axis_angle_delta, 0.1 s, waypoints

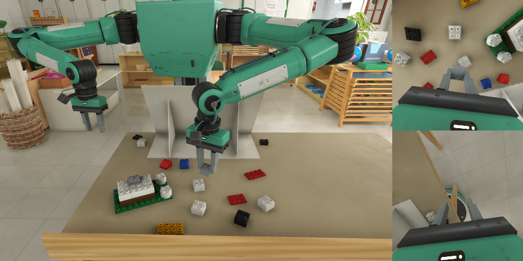R 451 -219 848, -1 0 -100, 4 -100 0, 46. L 550 224 821, 0 0 -100, -27 -96 0, 30. Base. Camera 1081 336 1211, -86 -23 -45, -25 97 -1

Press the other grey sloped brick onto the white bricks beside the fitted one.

right position: 0.0 0.0 0.0; rotation: 0.55 -0.83 0.04 0.2
left position: 2.9 -4.8 0.8; rotation: -0.03 -0.03 1.00 13.2; gripper: 1.7
base: 0.0 0.0 0.0
